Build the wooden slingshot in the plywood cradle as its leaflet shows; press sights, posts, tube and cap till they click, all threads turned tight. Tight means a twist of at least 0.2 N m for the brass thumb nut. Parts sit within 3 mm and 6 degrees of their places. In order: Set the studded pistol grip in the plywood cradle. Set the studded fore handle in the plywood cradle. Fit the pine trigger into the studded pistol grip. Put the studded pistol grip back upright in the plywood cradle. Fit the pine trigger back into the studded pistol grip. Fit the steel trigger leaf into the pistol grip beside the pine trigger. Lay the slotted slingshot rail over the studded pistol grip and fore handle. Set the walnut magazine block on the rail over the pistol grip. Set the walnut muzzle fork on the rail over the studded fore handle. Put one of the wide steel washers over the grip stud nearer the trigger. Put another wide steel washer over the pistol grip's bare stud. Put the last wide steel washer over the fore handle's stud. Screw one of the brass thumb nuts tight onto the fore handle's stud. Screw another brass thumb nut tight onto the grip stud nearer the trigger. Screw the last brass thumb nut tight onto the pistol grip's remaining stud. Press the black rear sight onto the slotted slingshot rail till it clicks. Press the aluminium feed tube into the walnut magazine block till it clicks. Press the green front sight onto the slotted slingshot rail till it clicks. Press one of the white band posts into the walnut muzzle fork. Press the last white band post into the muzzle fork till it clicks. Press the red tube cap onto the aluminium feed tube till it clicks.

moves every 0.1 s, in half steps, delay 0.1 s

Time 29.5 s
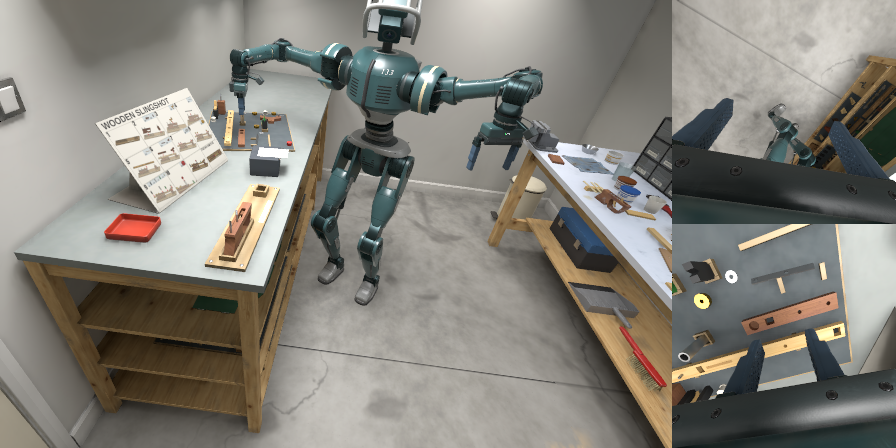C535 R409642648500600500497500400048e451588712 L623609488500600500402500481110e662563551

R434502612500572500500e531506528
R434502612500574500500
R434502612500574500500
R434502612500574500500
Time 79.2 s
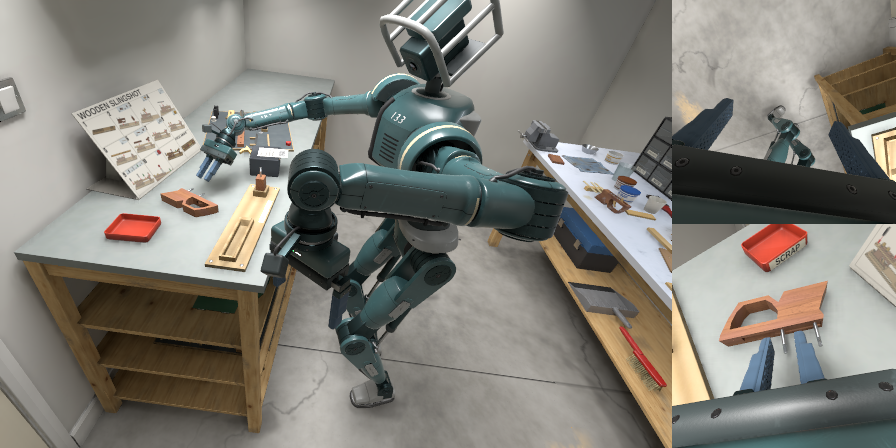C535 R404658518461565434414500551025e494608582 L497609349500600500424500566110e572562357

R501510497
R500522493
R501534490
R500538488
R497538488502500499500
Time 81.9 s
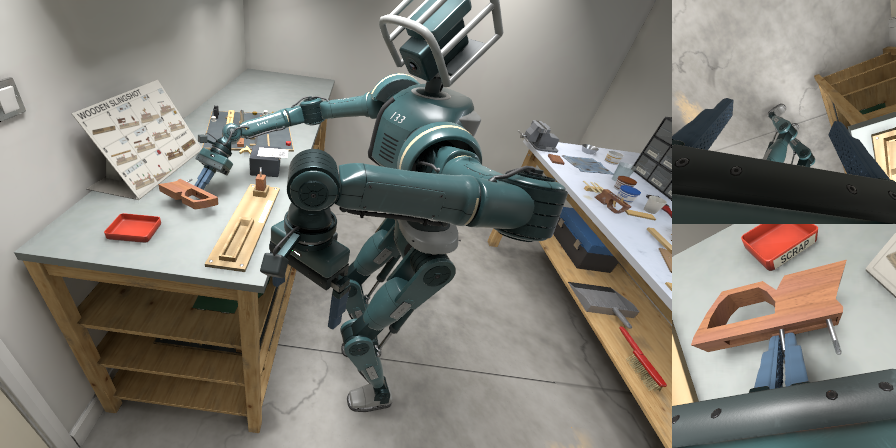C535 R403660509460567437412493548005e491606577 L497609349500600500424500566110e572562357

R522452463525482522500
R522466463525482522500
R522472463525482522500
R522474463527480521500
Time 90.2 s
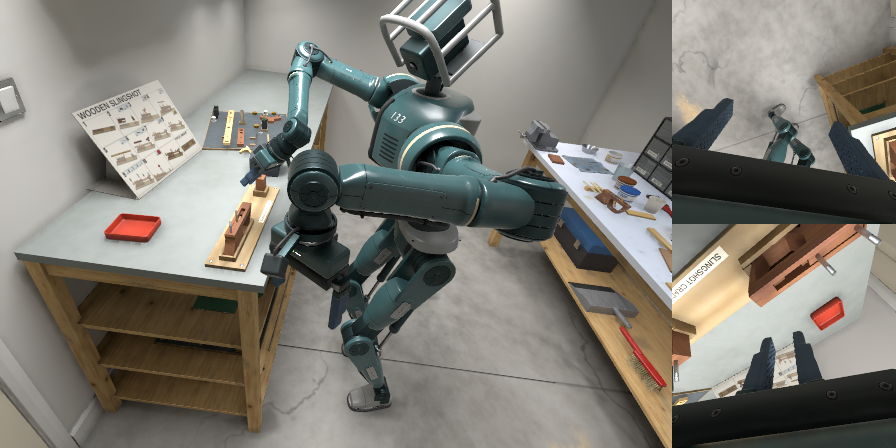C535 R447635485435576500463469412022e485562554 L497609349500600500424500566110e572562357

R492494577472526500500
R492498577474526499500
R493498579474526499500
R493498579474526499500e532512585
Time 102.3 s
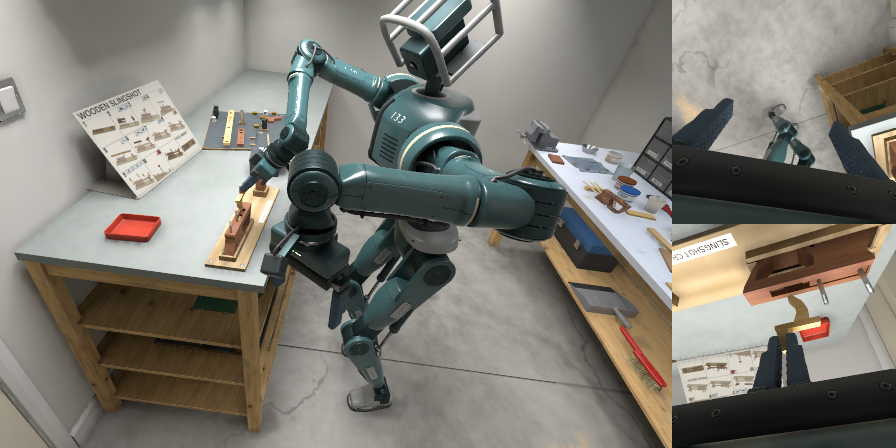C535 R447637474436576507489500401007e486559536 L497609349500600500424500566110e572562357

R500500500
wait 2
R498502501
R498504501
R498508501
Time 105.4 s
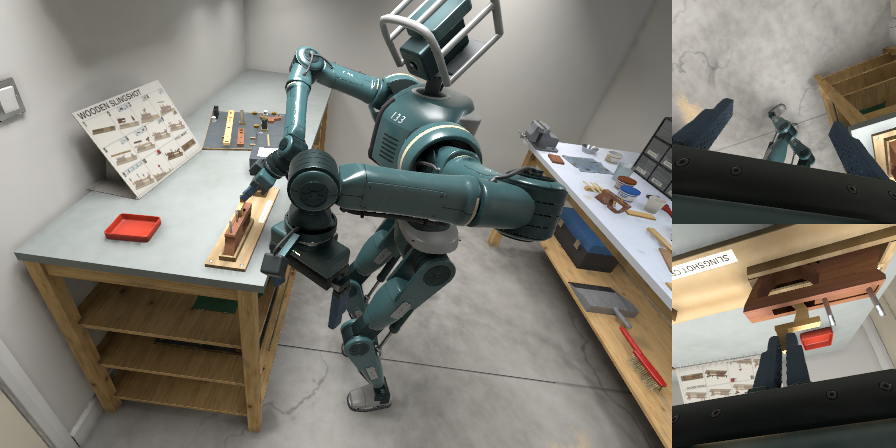C535 R447644474437577507489501401007e485564534 L497609349500600500424500566110e572562357

R500510500
R500512500
R500512500
R498510501
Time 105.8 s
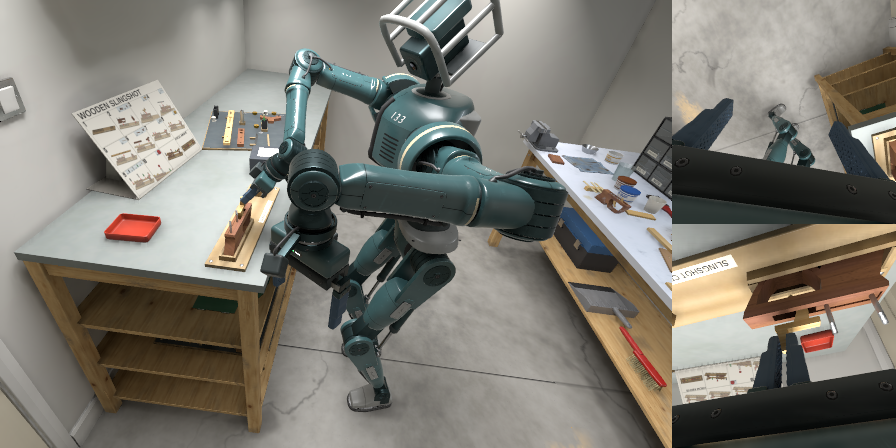C535 R447647474437577507489501401007e484565534 L497609349500600500424500566110e572562357

R498510501
R500510500
hold
hold
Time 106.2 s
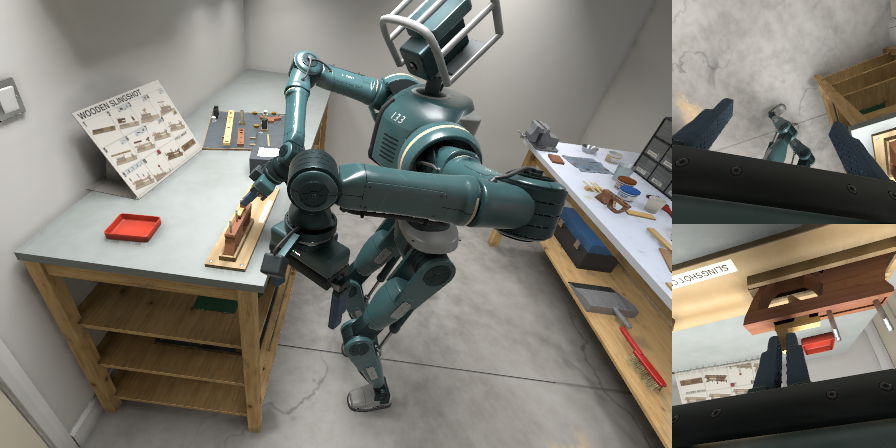C535 R447649474437577507489500401007e484566534 L497609349500600500424500566110e572562357

R500500500
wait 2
R500502500500502500500
R500504500
R502506499
R500506500
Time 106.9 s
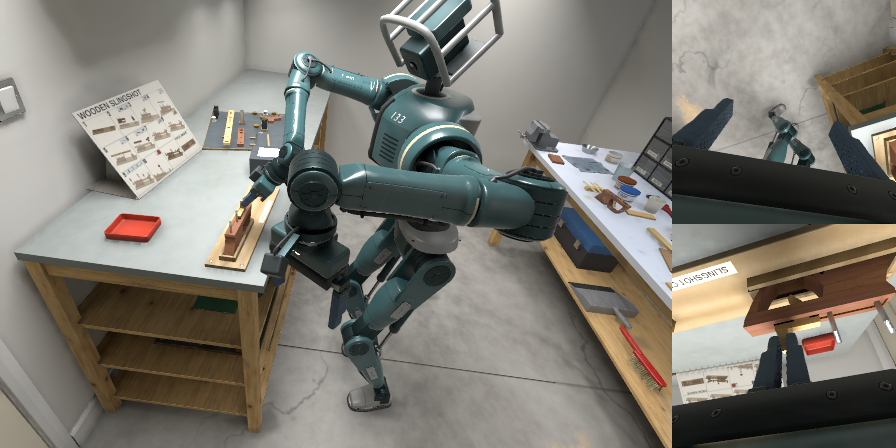C535 R447649474437577508488501401007e484567533 L497609349500600500424500566110e572562357

R500508500
R500510500
R500508500
R500508500
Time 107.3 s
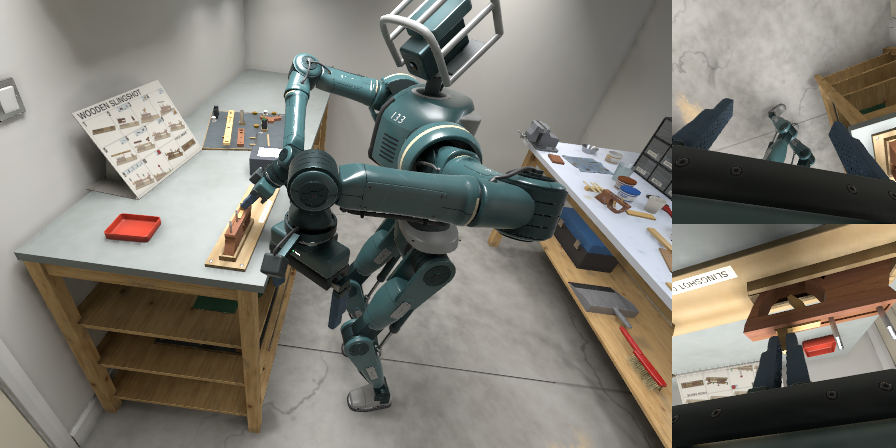C535 R447651474437577508488500401007e484568533 L497609349500600500424500566110e572562357

R500508500
R500508500
hold
R500500500
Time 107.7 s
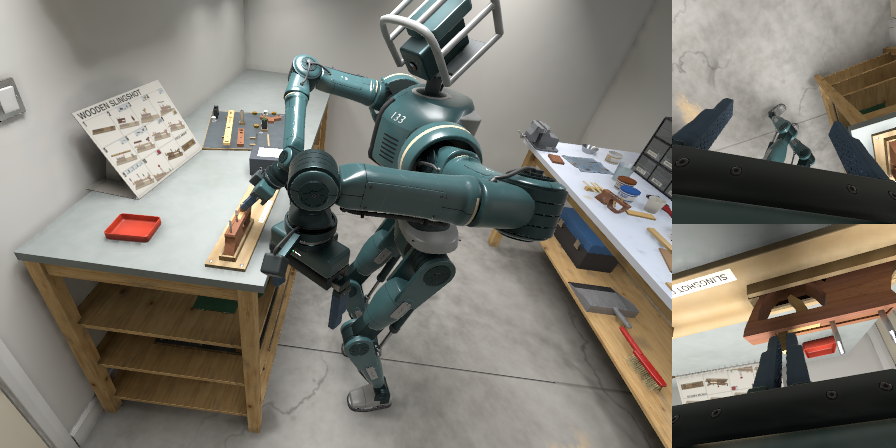C535 R447652474436577508488500401007e484569533 L497609349500600500424500566110e572562357

hold
hold
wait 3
R500500500500500500517
hold
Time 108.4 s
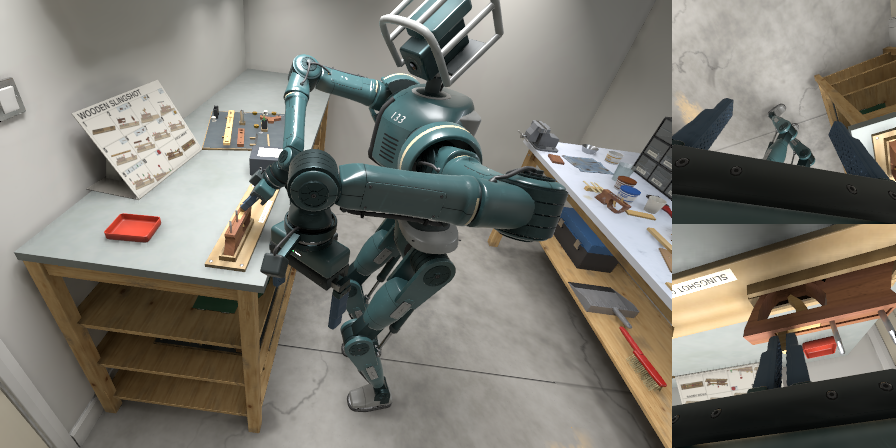C535 R447652474437577508488500401009e484568533 L497609349500600500424500566110e572562357

hold
hold
R503496501
R511484498
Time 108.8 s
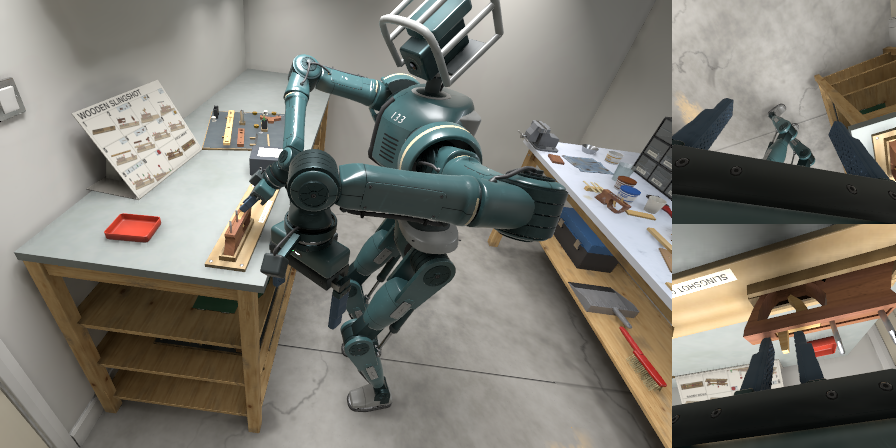C535 R447652474437577508488500401024e484568533 L497609349500600500424500566110e572562357

R517472501498502501500
R523462507496506500500
R524460521488514500500
R521466543477528497500
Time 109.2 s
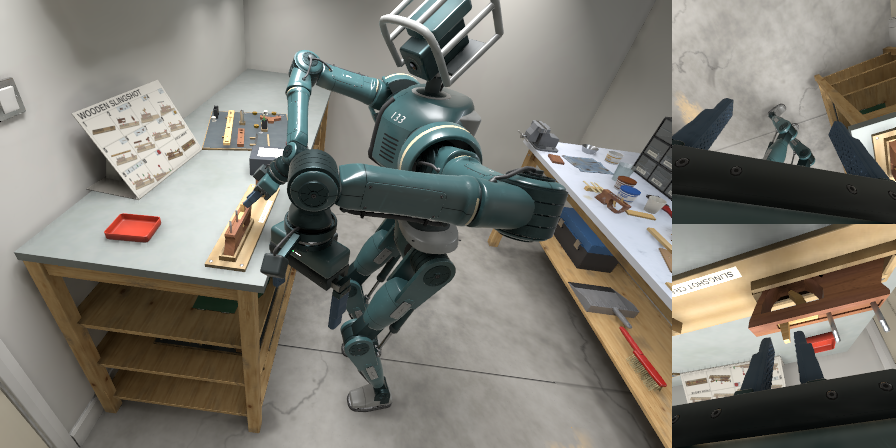C535 R451646475437577508485498401024e485563536 L497609349500600500424500566110e572562357

R520472565467540496500
R520474581462550495500
R523476589457556495500
R523482593457560495500
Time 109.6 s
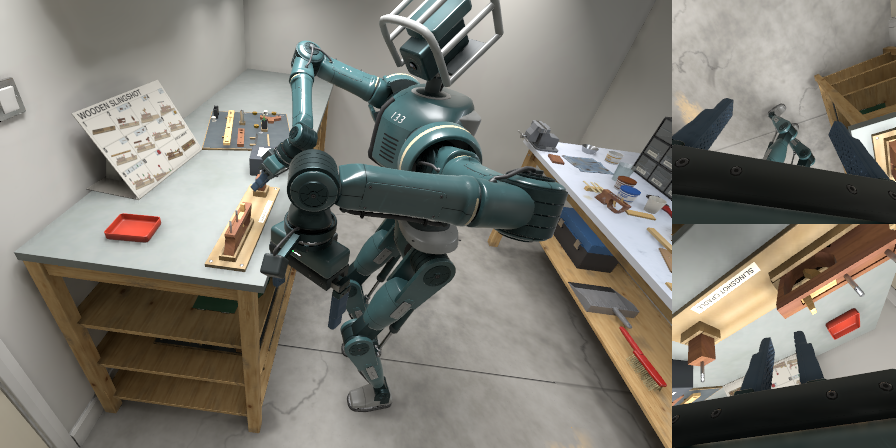C535 R456639489441581507456475414024e485561555 L497609349500600500424500566110e572562357

R523488593457562495500
R525494592459562494500
R525500592462562495500e537514601
R524502591464562494500e545520599
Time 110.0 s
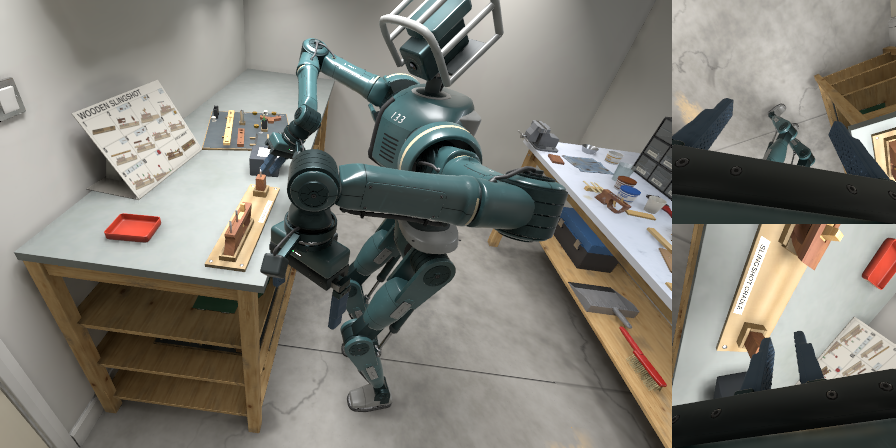C535 R461637509448585506424456452024e492564579 L497609349500600500424500566110e572562357

R524504591464564494500e554524598
R525504592464564494500e566526598
R525502592465564493500
R525502592468564493500
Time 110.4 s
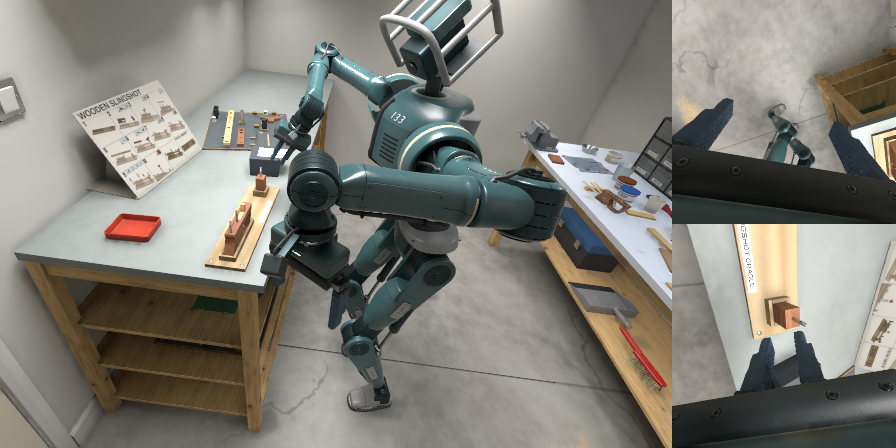C535 R466638528454589505411454504024e505570600 L497609349500600500424500566110e572562357

R522502592468566493500
R522502592470566492500
R525504592471566494500
R525504592473568493500
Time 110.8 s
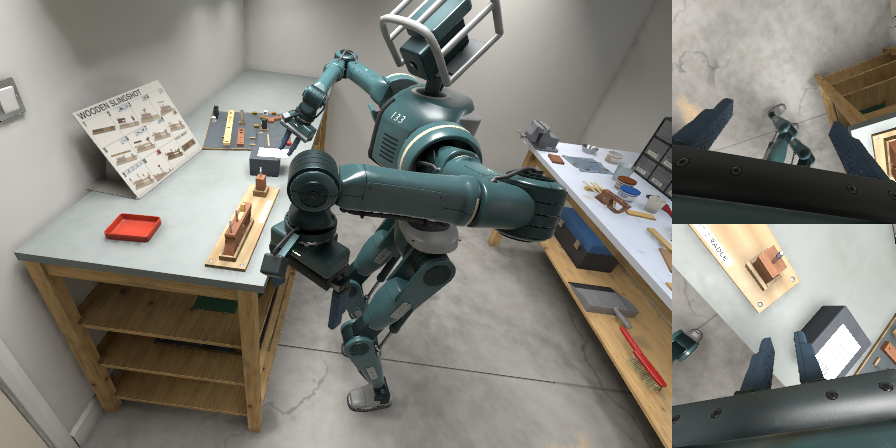C535 R471638548461592504424466555024e526578615 L497609349500600500424500566110e572562357

R525502592474568492500
R525502592474568492500
R525506592475568494500
R525510592477568493500
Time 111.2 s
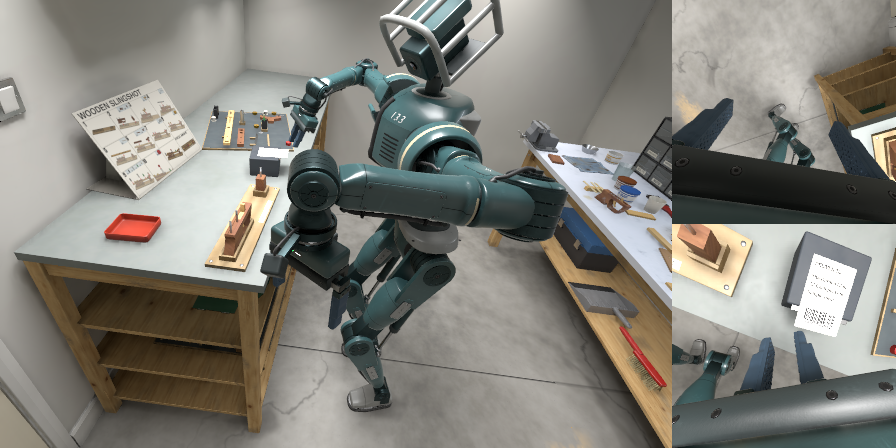C535 R476639568468595503461483590024e547585622 L497609349500600500424500566110e572562357

R524512591479570492500
R524516591480570491500e571532502
R522520592481570492500e559530497
R525524592483570491500e554524496
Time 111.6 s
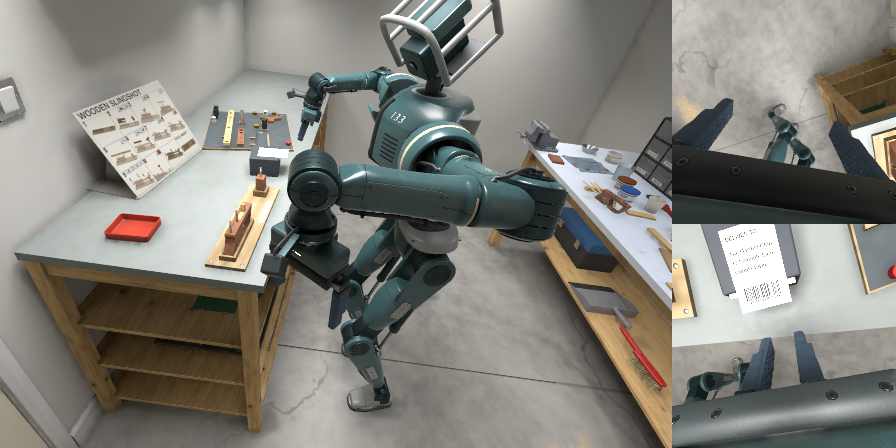C535 R482642587476597503510500599024e562592622 L497609349500600500424500566110e572562357

R525528592483570491500e545518494
R524532591485570490500e534518494
R525534592486572492500
R523534593488572491500
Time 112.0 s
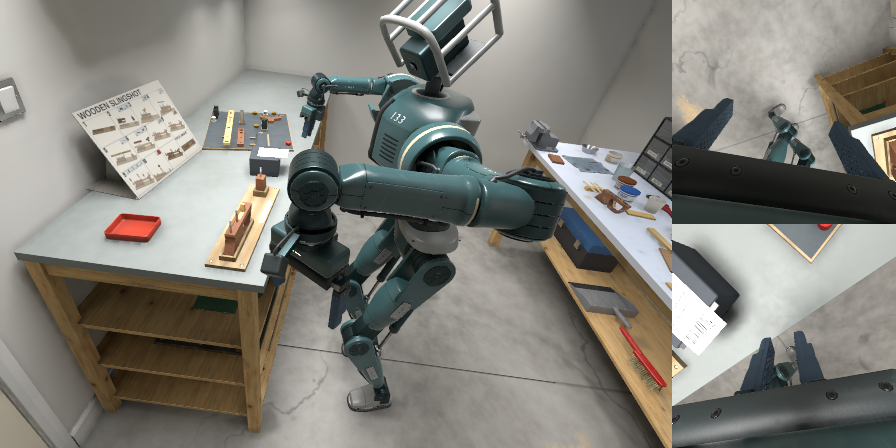C535 R487648607483599502559509580024e570595621 L497609349500600500424500566110e572562357

R523534593489572490500
R524536591491572489500e502502499
R524536591492572491500e502504499
R525534592493572492500e496502500
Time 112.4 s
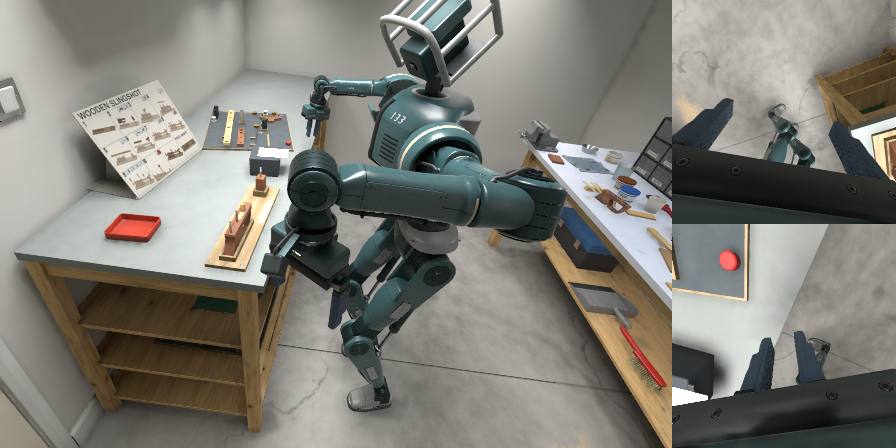C535 R492655626491600501592508538024e572596621 L497609349500600500424500566110e572562357

R524534591495570491500e488496503
R520530581497564490500e477496504
R518526569498554492500e477496504
R513518548499538494500
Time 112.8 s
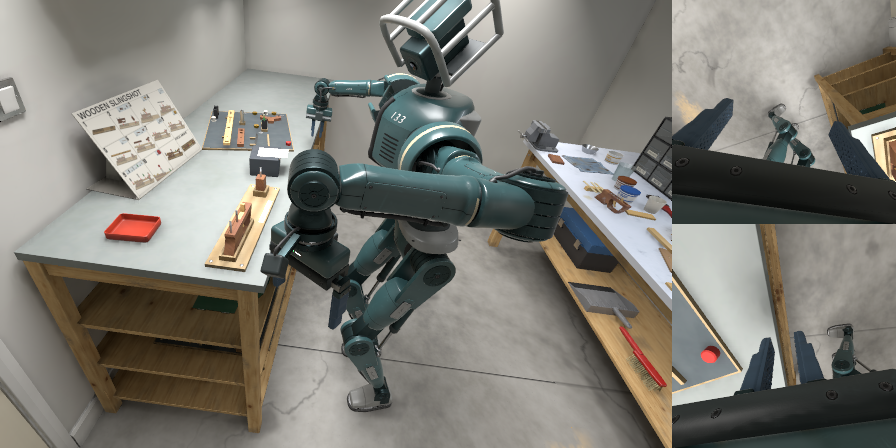C535 R497662645498600500599502489024e568595622 L497609349500600500424500566110e572562357

R509512530500524496500
R504504514
R500502504
hold
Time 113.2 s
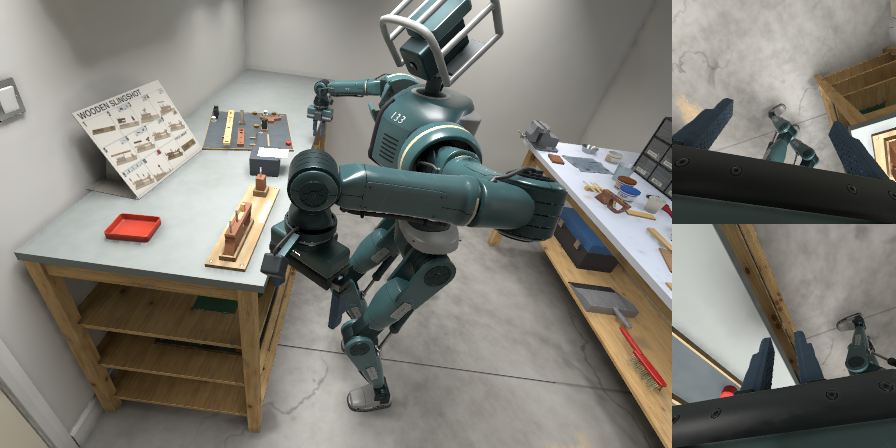C535 R498664650500600499597500474024e566594622 L497609349500600500424500566110e572562357

hold
B501499502
B503495512
R500500500 B507489528
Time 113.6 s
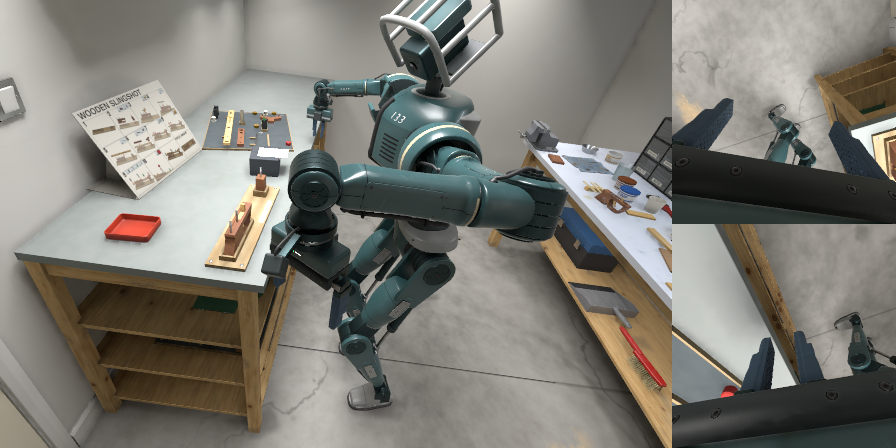C535 R496664650500600500597500476024e564594622 L499609349500600500424500565110e573562358

B512482545
B516477558
B518474566
B518473568
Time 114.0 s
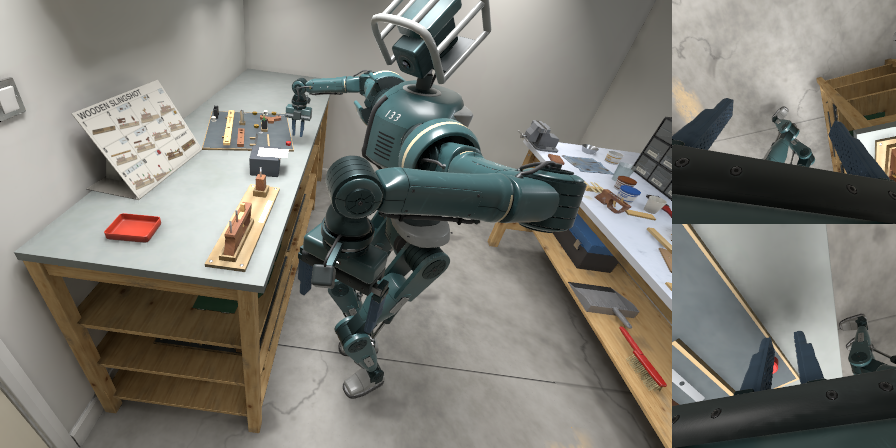C535 R464665644500600500600500491024e536594627 L515609347500600500414500552110e587562367

B517475564
B515478556
B512483543
B507490527
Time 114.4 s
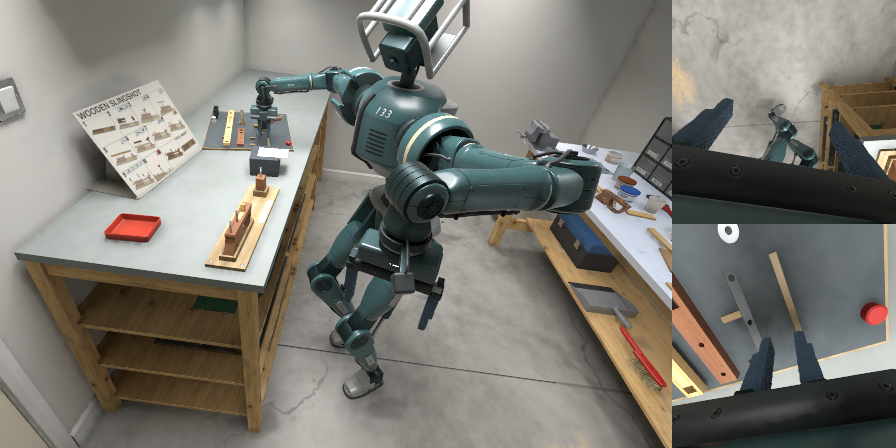C535 R433665632500600500600500508024e506594628 L531609348500600500407500537110e599562380

hold
hold
hold
hold
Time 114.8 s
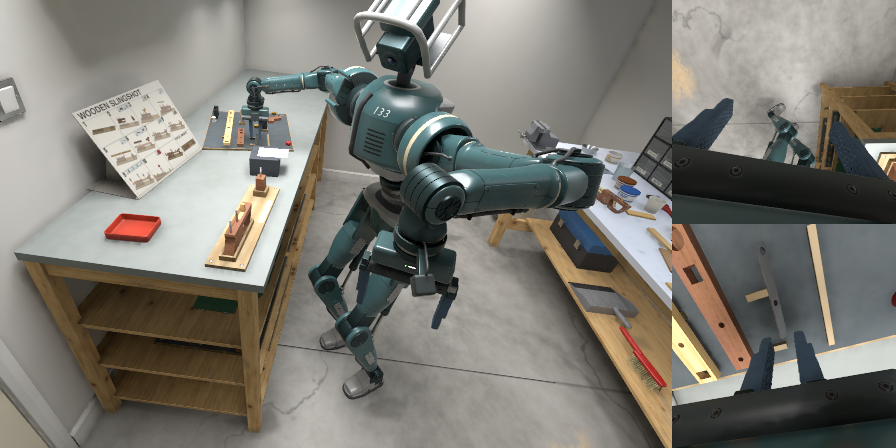C535 R430664630500600500600500510024e503594627 L534609347500600500406500535110e601562381

hold
hold
R501508502500500500476
R502518503
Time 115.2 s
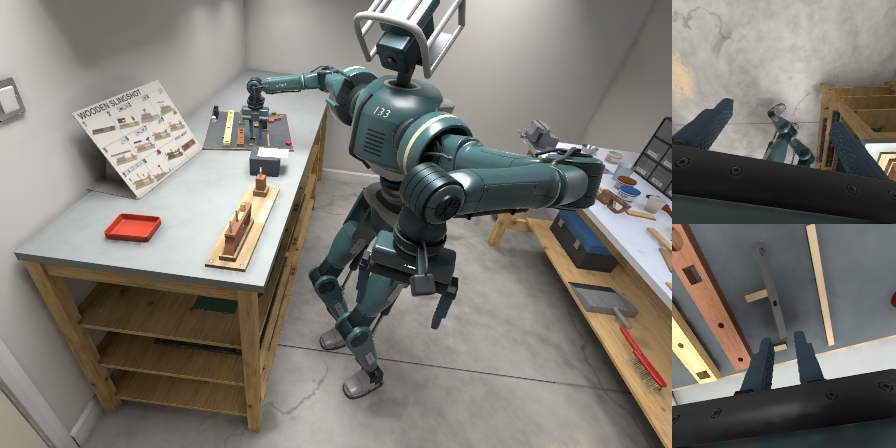C535 R430665630500600500600500510021e503594627 L534609348500600500406500535110e601562381

R502522503
R501518502
R500510500
hold
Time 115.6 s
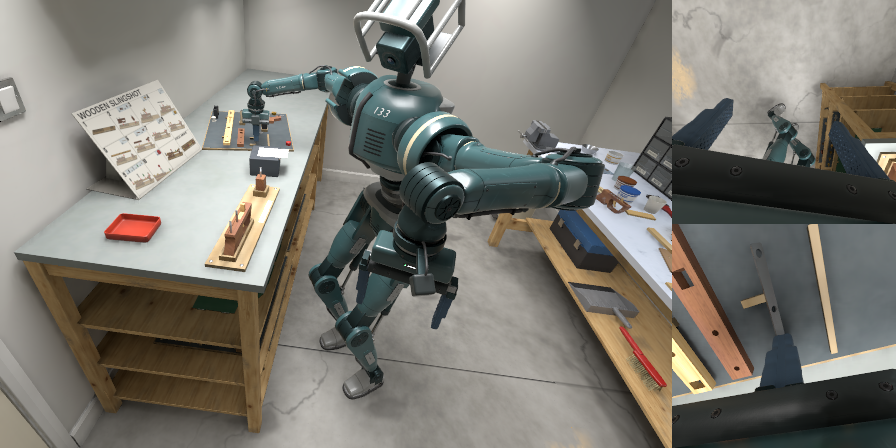C535 R430669631500600500600500510000e502594627 L534609348500600500406500535110e601562381

R500502500
hold
hold
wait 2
R497502499
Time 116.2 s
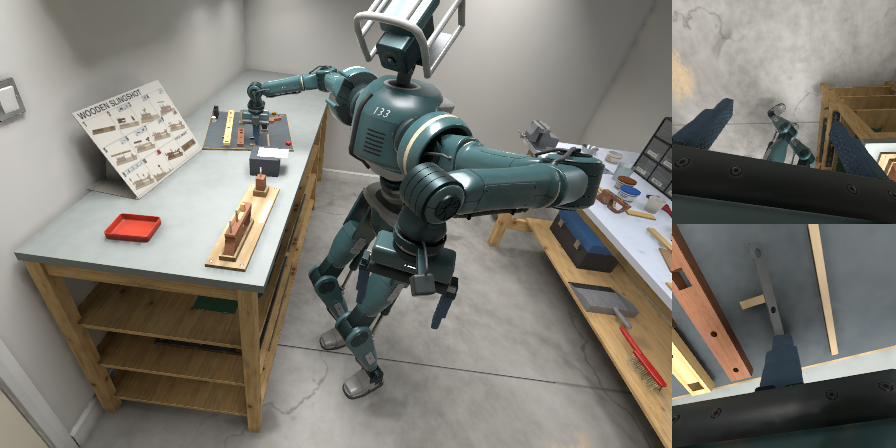C535 R430669631500600500600500510000e502594627 L534609348500600500406500535110e601562381

R495506499
R493506500
R493506500
R495506499
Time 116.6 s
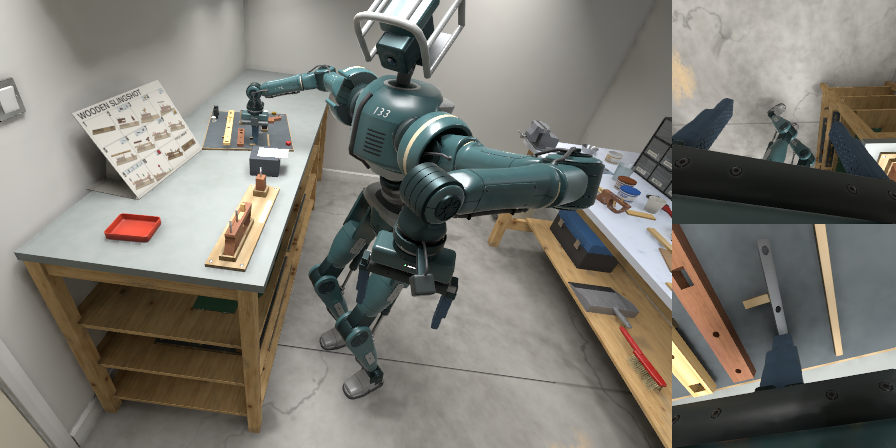C535 R429670630500600500600500510000e501593626 L534609348500600500406500535110e601562381

R495506499e492492498
R495506499e492490498
R495504499e492492498
R495504499e492494498
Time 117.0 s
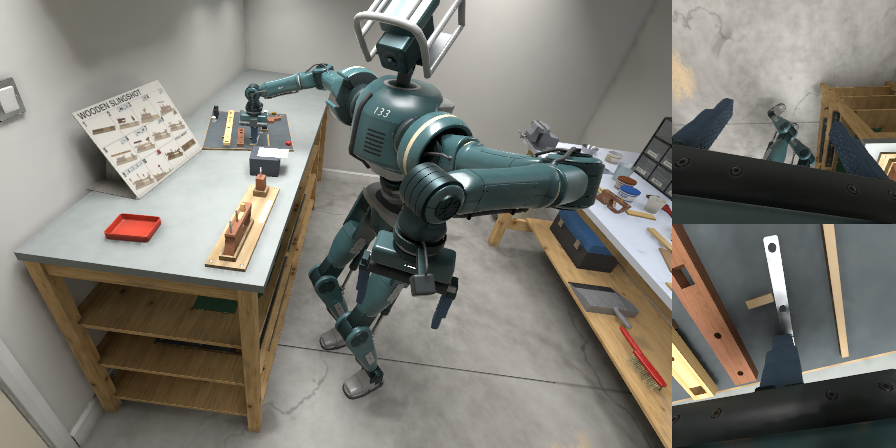C535 R428671630500600500600500510000e499592626 L534609348500600500406500535110e601562381

R496504500e492492498
R497504499e495492499
R500500500e504502500
hold
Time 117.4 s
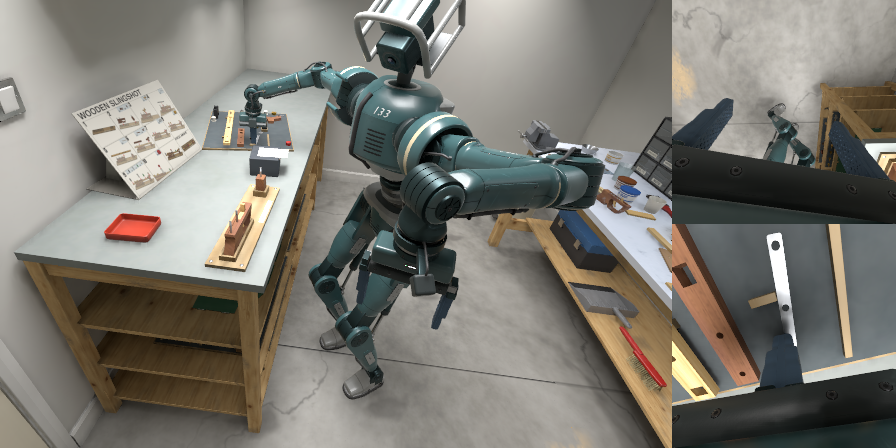C535 R427672630500600500599500510000e498591626 L534609347500600500406500535110e601562381

hold
hold
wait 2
R503484501
R503468505500500500526
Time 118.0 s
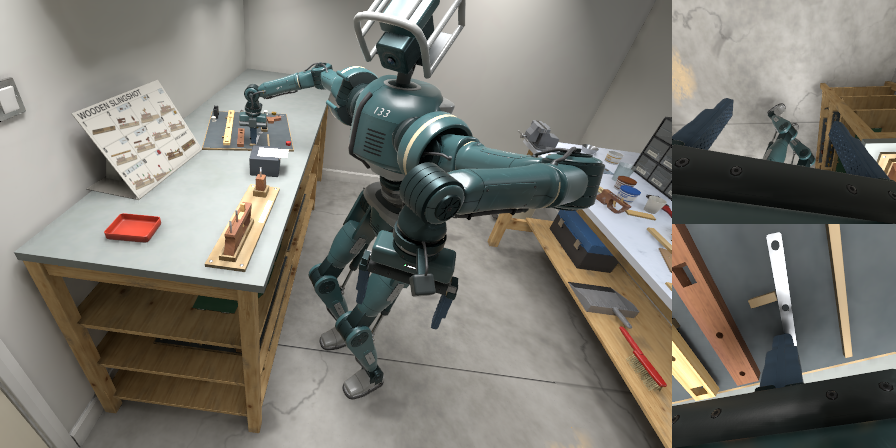C535 R427671630500600500599500510000e499591626 L534609348500600500406500535110e601562381

R501460521500502500500
R500462539500504500500
R503482563500506500500
R505504579500506500500
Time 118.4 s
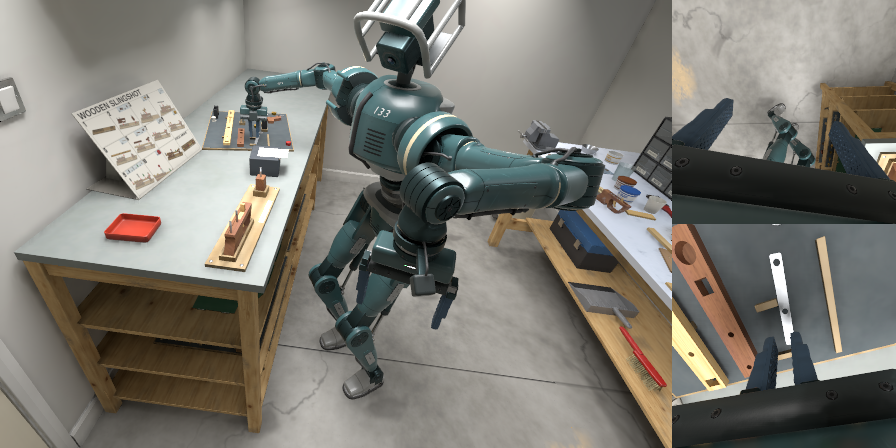C535 R428663636500600500600500508025e500591626 L534609348500600500406500535110e601562381

R503512568500506500500
R501508548
R500504523501502502500
R501502509
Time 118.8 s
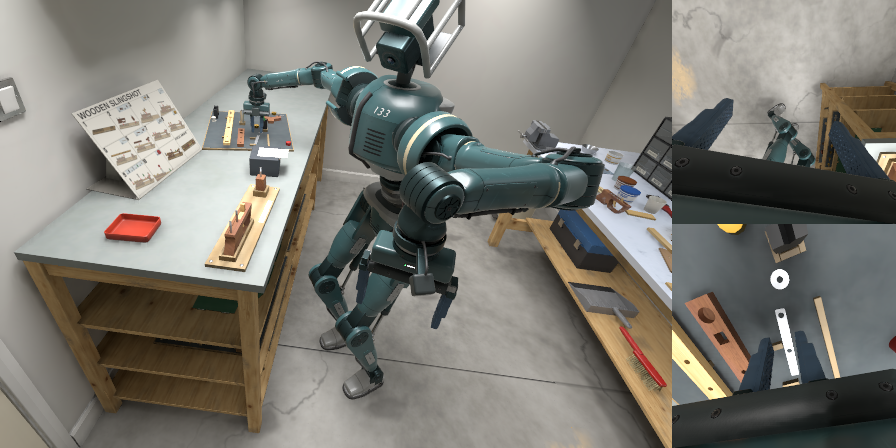C535 R428665649500600500600500505026e497590626 L534609348500600500406500535110e601562381

hold
hold
R499512498
R499522498
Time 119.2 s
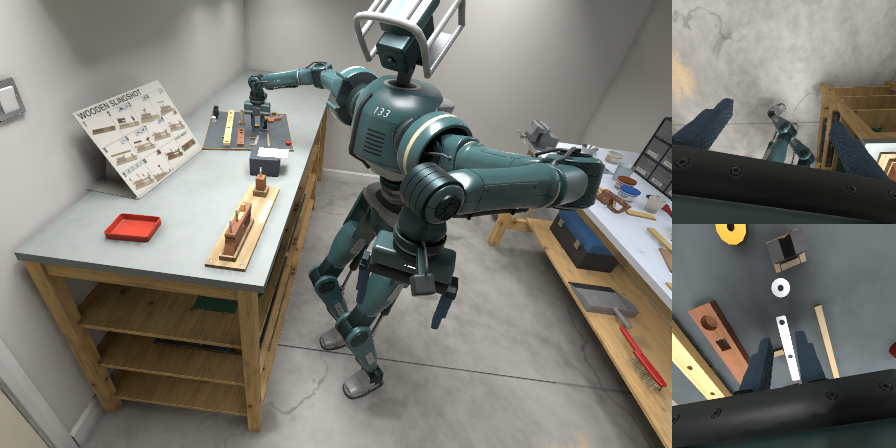C535 R428666649499600500600501504026e497590626 L534609348500600500406500535110e601562381

R500528500501500497500
R500526500
R500516500
hold
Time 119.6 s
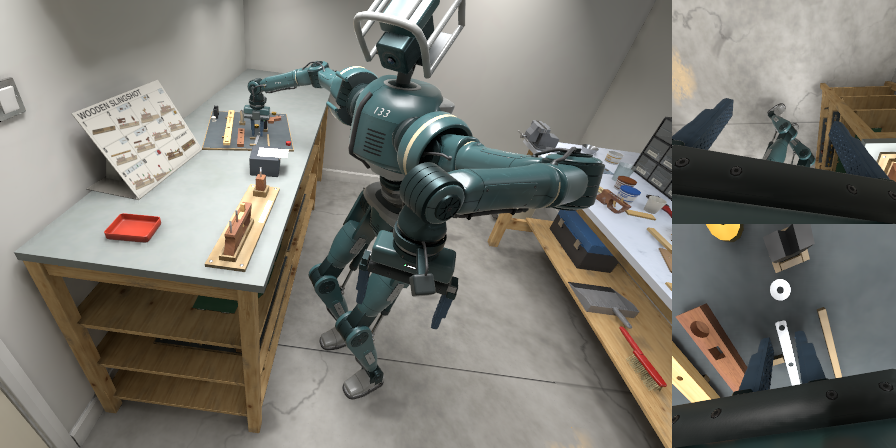C535 R428671649501600500600499504026e494590625 L534609348500600500406500535110e601562381

R500500500
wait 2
R500502500
hold
R500504500
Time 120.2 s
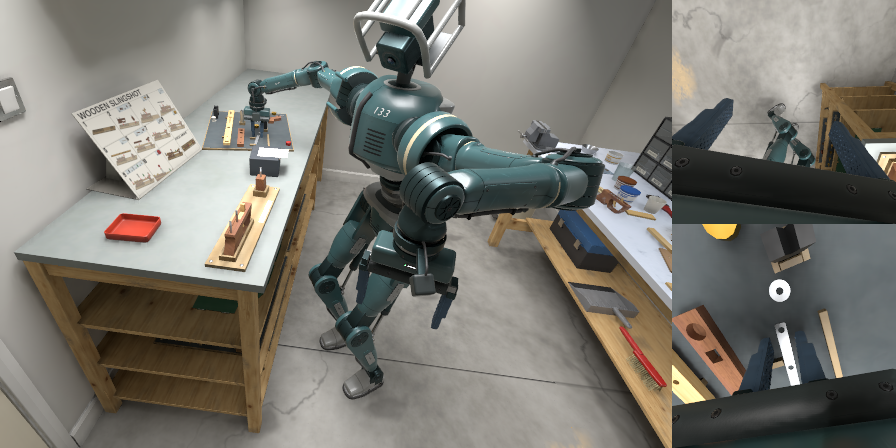C535 R428671649501600500600499504026e494590624 L534609348500600500406500535110e601562381

hold
R500504500
R500504500
R500500500
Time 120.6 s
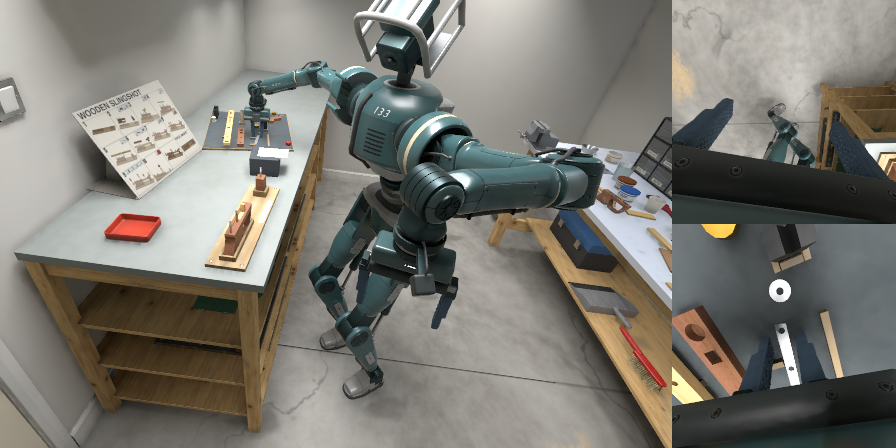C535 R428672649501600500600499504026e494590624 L534609347500600500406500535110e601562381

hold
hold
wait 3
R500500500500500500474
hold
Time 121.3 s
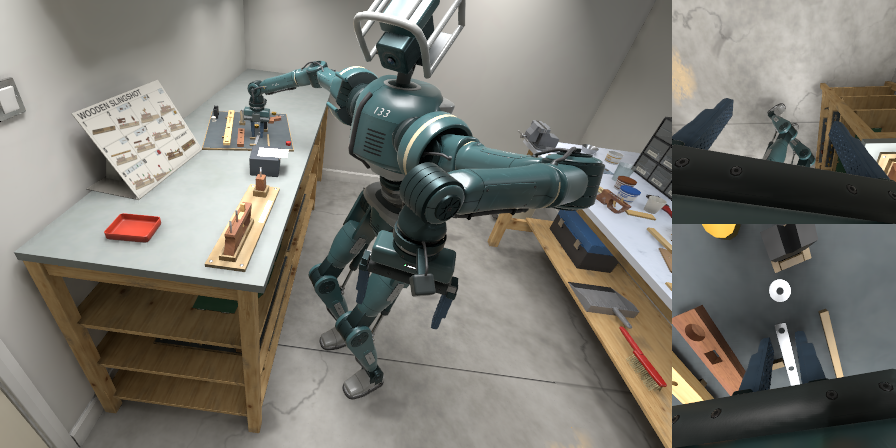C535 R428672649501600500600499504026e494590624 L534609348500600500406500535110e601562381

hold
hold
R500500500
hold
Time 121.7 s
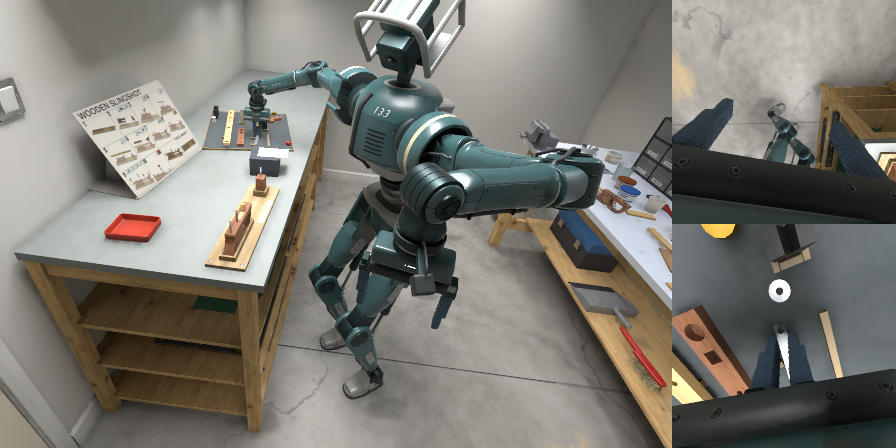C535 R428672649501600500600499504011e494590624 L534609348500600500406500535110e601562381

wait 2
R500484500
R501464497
R501440483498494501500
R503422466500484500500
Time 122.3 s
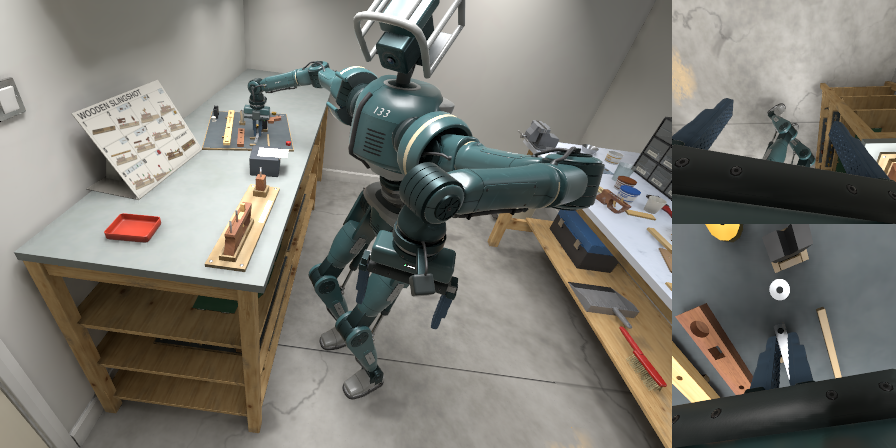C535 R428667648501600500600499505011e498590626 L534609348500600500406500535110e601562381

R507420433500470500500
R509430402500458500500
R509442383500450500500e526510505
R510452373500446500500e508506502
